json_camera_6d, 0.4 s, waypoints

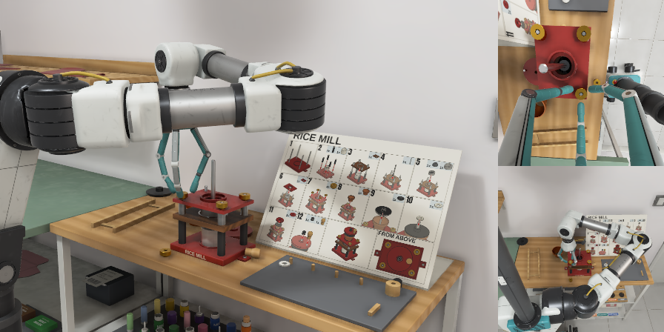R -153 54 1208, 2 97 23, -89 12 -43, 35, tips 0 -25 199, 21 12 199, -21 12 199. Base. Camera 471, 2 -97 -22
{"arm": {"position": [-0.153, 0.054, 1.208], "rotation": [0.448, 0.192, -0.873, -0.894, 0.121, -0.432], "gripper": 0.035, "thumb": [0.000, -0.025, 0.199], "index": [0.021, 0.012, 0.199], "middle": [-0.021, 0.012, 0.199]}, "base": [0.000, 0.000, 0.000]}

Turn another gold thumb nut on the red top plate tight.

{"arm": {"position": [-0.153, 0.062, 1.210], "rotation": [0.623, 0.157, -0.766, -0.781, 0.160, -0.603], "gripper": 0.026, "thumb": [0.000, -0.018, 0.200], "index": [0.018, 0.011, 0.200], "middle": [-0.018, 0.010, 0.200]}, "base": [0.000, 0.000, 0.000]}
